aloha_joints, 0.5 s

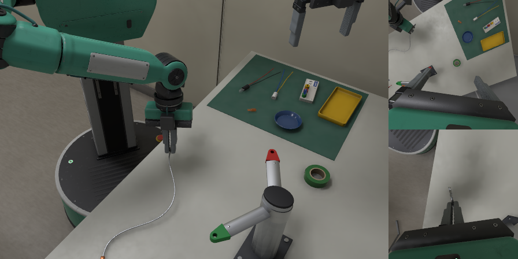R joints 102 2 -115 101 -96 70 -55, 508 73 61, 23 -7 -97, 42 91 3, 5. L joints 133 48 -118 84 -64 99 -148, 607 363 386, 0 0 -100, 0 100 0, 110. Torso joints 589. Camera 1154 -124 787, -66 27 -70, 36 93 2
[2.318, 0.840, -2.054, 1.472, -1.109, 1.720, -2.591, 1.00, 1.781, 0.041, -2.006, 1.769, -1.672, 1.220, -0.960, 0.04, 0.589]

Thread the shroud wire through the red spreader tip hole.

[2.318, 0.839, -2.054, 1.472, -1.109, 1.720, -2.591, 1.00, 1.903, -0.078, -2.046, 1.779, -1.886, 1.270, -0.937, 0.00, 0.589]
